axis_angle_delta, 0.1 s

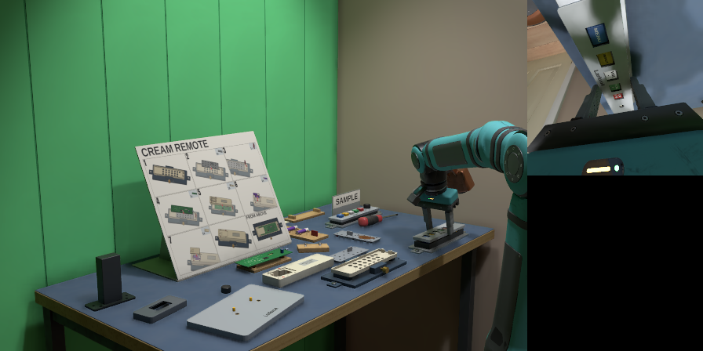R 353 -404 41, -4 -31 -95, 99 -12 0, 52. Camera -244 1280 514, 57 -80 -18, -82 -58 -1

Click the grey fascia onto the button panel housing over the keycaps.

position: 0.0 0.0 -0.9; gripper: 4.2
